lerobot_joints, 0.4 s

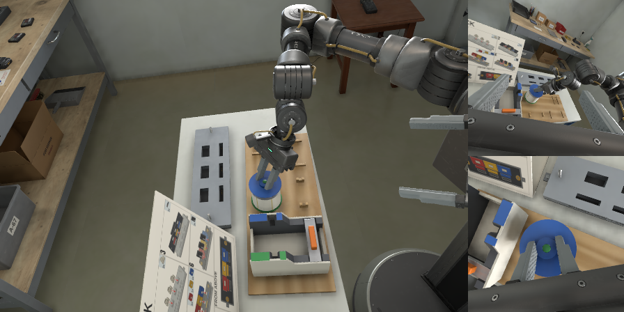R joints 97 68 -94 130 -73 -17 -40, 482 -377 980, 45 8 -89, 17 -98 0, 30. L joints 168 3 -114 144 -22 -40 25, 348 -90 1288, 59 -75 -29, -68 -66 31, 110. Torso joints 731. Camera 704 133 1738, -19 -63 -75, -90 42 -13
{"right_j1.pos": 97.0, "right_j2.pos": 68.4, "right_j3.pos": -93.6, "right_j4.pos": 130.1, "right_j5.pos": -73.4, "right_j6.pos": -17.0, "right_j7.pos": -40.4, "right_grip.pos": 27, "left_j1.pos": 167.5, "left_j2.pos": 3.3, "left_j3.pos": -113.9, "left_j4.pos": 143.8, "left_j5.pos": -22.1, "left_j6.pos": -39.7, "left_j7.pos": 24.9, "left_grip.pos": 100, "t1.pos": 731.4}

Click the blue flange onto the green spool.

{"right_j1.pos": 92.7, "right_j2.pos": 68.3, "right_j3.pos": -94.6, "right_j4.pos": 128.2, "right_j5.pos": -69.5, "right_j6.pos": -20.5, "right_j7.pos": -43.5, "right_grip.pos": 1, "left_j1.pos": 166.9, "left_j2.pos": 3.3, "left_j3.pos": -114.0, "left_j4.pos": 143.4, "left_j5.pos": -22.0, "left_j6.pos": -39.5, "left_j7.pos": 24.3, "left_grip.pos": 100, "t1.pos": 731.3}
